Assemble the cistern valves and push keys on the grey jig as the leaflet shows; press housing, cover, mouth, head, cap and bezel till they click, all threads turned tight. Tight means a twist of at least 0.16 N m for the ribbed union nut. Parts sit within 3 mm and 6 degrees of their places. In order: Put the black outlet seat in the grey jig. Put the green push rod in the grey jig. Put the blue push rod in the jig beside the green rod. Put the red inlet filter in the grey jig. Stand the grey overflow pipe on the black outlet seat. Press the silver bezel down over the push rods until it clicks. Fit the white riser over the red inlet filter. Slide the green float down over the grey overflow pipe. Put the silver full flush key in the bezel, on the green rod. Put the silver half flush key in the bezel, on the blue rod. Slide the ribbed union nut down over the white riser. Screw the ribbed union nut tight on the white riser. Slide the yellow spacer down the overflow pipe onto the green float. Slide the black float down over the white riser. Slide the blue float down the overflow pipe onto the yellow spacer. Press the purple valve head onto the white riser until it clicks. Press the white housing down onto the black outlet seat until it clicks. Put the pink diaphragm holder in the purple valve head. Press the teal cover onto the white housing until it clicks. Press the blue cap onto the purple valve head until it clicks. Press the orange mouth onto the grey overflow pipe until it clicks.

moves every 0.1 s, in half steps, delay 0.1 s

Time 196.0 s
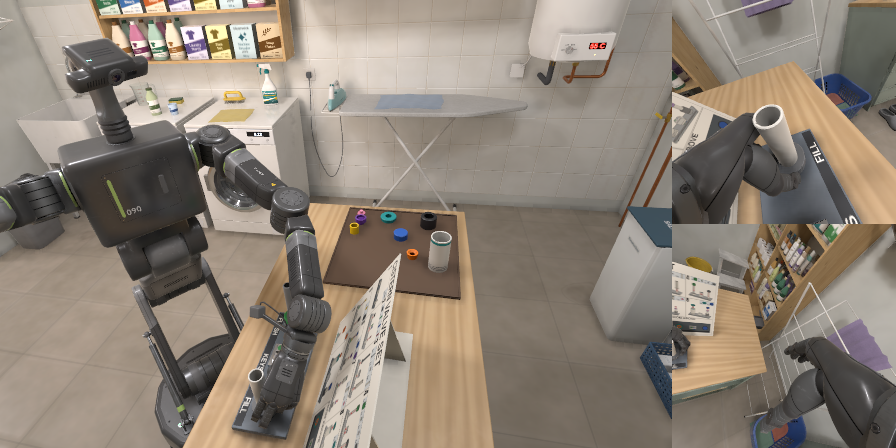C535 R383585329500600500559500419096t515488623i521606624m504606625r487607622l472604602e307582365 L450693360462592506517501599047t516486624i524424625m506423625r490457556l478458551e461632455

Lt500501500i500499500m499499500
Lt500501500i500498500m500499500
L500498503502490501500t500501500i500497500m500498500
L501496506502472501500t500502500i500497500m500497500
L501496508501456498500t499503500i500495500m500494500r499500503l500502503
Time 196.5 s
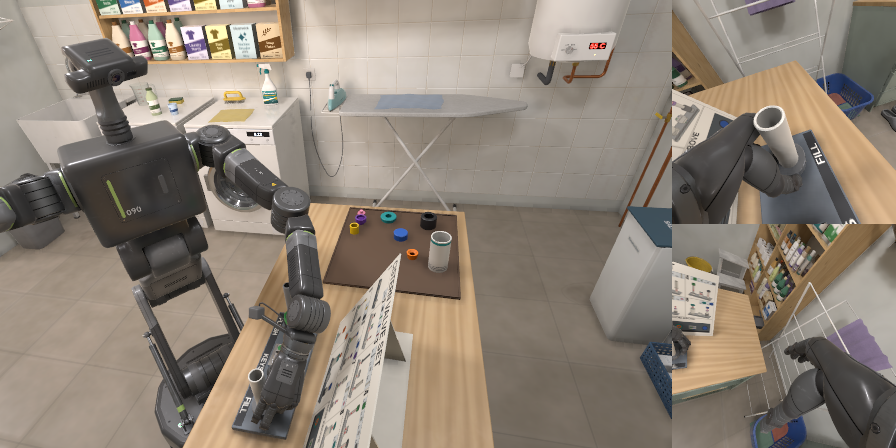C535 R383586328500600500559500419096t515488623i521606624m504606625r487607622l472604602e307582365 L450693360461592504509500600054t516490625i524421625m506421625r491458556l478458551e463632457

L499498509498450499500r499501503l500501503
L500498507498448499500t499500500r500501507l501502506e533454523
L498498506499450502500l501500504
L498496506500452503500l500500503e512462504
L495498507500452503500m501500500r500500502l500500502
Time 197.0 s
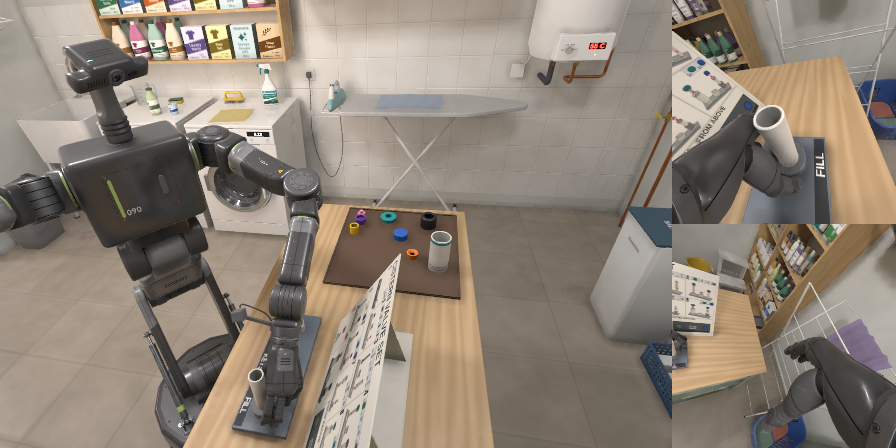C535 R383585329500600500559500419096t515488623i521606624m504606625r487607622l472604602e307582365 L450693360463592487467500594059t515491625i524417625m506416625r490459563l478460557e471622463

L497498508500448500500r500500502e503510507
L497498508500438500500e497540510
L498498506500426500500r500500502l500500501
L497496505498410499500
L494496505498394499500l501501501e448536448
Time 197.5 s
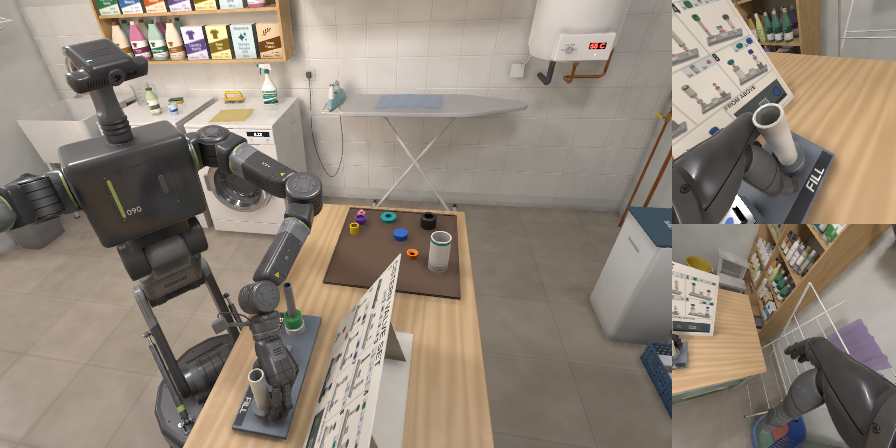C535 R383585329500600500559500419096t515488623i521606624m504606625r487607622l472604602e307582365 L450693361476592470421499561059t515491625i524417625m507416625r490460566l478460559e469629463

L491498506498384499500e426532425
L490498503500382500500e403526412
L489498502501386498500e386522409
L490498503503392500500e373512412
L490500503503410500500e380498427
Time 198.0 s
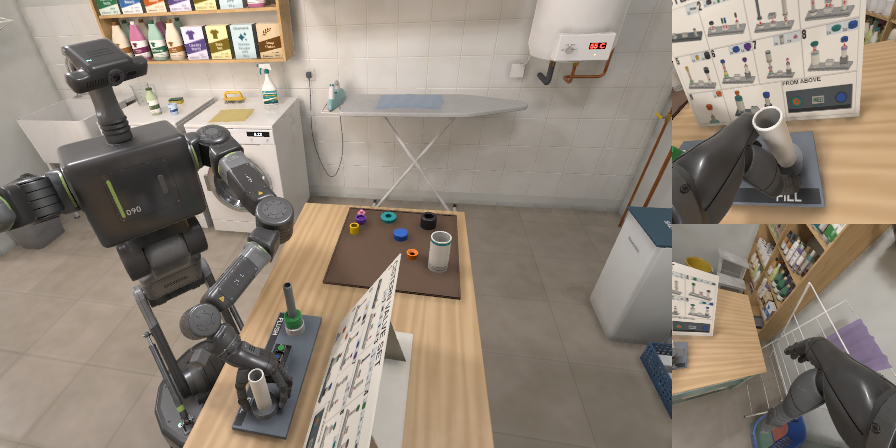C535 R383586328500600500559500419096t515488623i521606624m504606625r487607622l472604602e307582365 L449692361512592462405500469059t515491625i524417625m507416625r491460566l479461559e446635444

L492498504502430501500e396490443
L497498505500458500500e429490462
L498498506500482500500
hold
hold
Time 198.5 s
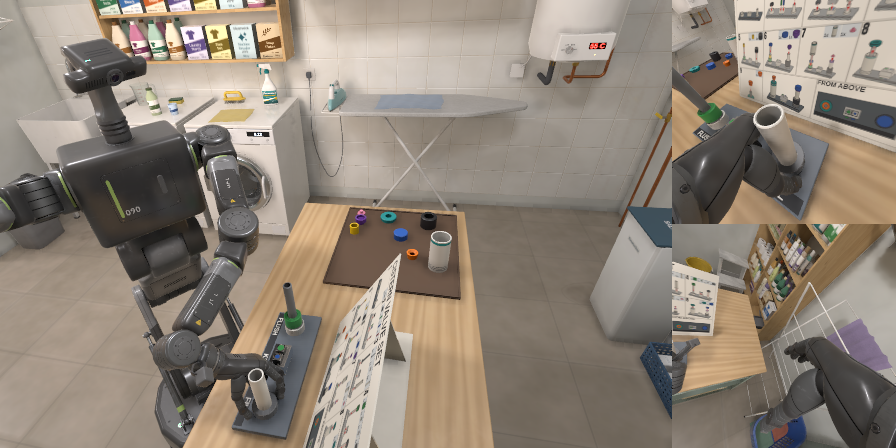C535 R383585328500600500559500419096t515488623i521606624m504606625r487607622l472604602e307582365 L449692361524592469421500439059t515491625i524417625m507416625r491460566l479461559e432634436

hold
Lt500496500i499504500m500504500
Lt500495500i499506500m500505500
Li500505500m500505500
L500498503500502500500t499496500i500500501m500505500
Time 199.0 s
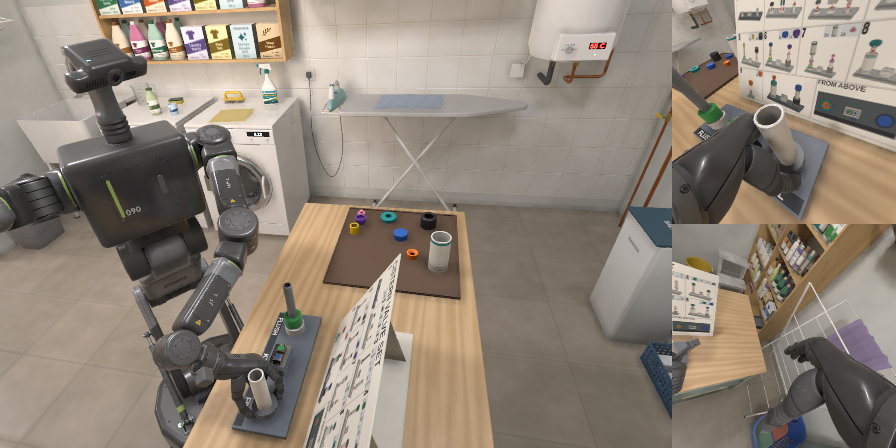C535 R383585328500600500559500419096t515488623i521606624m504606625r487607622l472604602e307582365 L449692361524592469421500439051t516487625i524421625m507420625r491460566l479461559e432634436

L500498503500520500500t499496500i500499500m499500500
L503498502500540500500t500498500i500502500m500501500
L508498503500566500500t500493499i500506499m500505499r500500498l500500499
L509498504500586500500t501487498i499509499m500509498r500500497l500500497
L510498503500604500500t501484497i499509499m500510498e616484578
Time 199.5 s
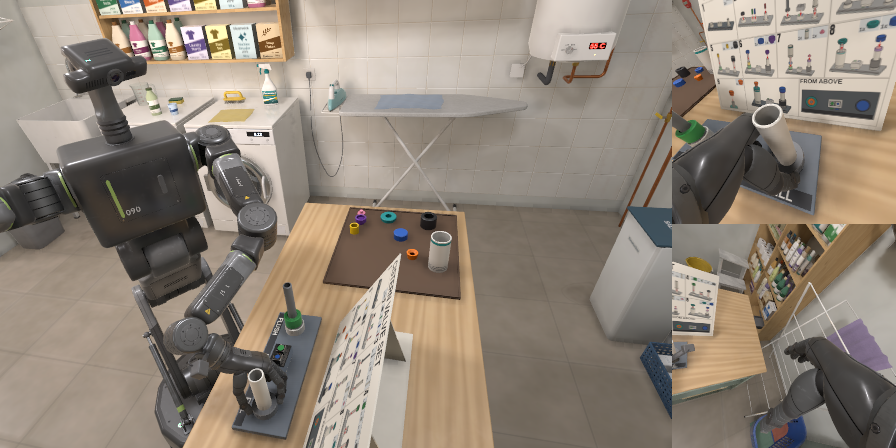C535 R383585329500600500559500419096t515488623i521606624m504606625r487607622l472604602e307582365 L449693361510592462403501476048t515485624i524422625m506422625r491460565l479461558e449634445

L509498501500612500500t502482497i499509499m500510498r499500497l501500497e608472582
L510498500499616502500r499500497e594470582
L508498499500614503500t501482497l501499498e574470572
L507498497500602503500r500500497l500500498
L503498495499588502500e529462525
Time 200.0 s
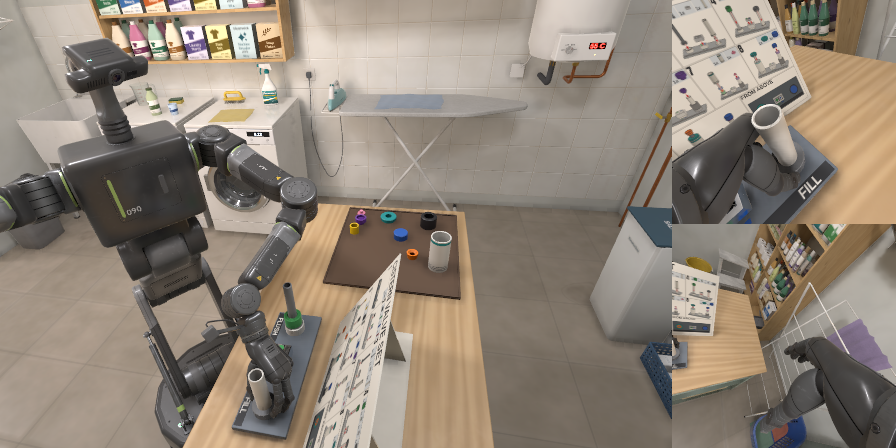C535 R383586329500600500559500419096t515488623i521606624m504606625r487607622l472604602e307583365 L450693361475592472424499565047t516485624i524423625m506422625r490460561l479460554e470627463

L502498497499574502500r500499497l500500498
L502498497499562502500
L502498497498550499500
L502496497498546499500r500499498l500499499
L501496496500546500500
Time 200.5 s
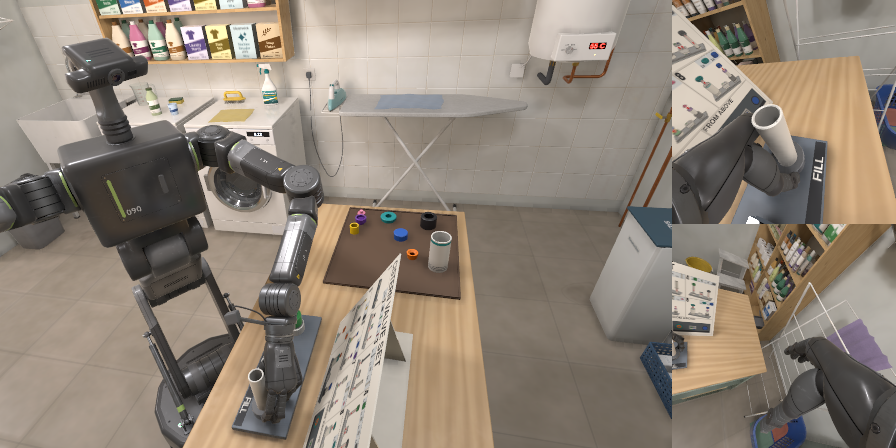C535 R383585329500600500559500419096t515488623i521606624m504606625r487607622l472604602e307582365 L450693361464592488468500595047t515485624i524423625m506423625r490459558l479460552e471622463

L502496494500550500500
L501498496500554500500r500499499l500499499
L501498496499554502500
L500496497499550502500
L498496499499532502500
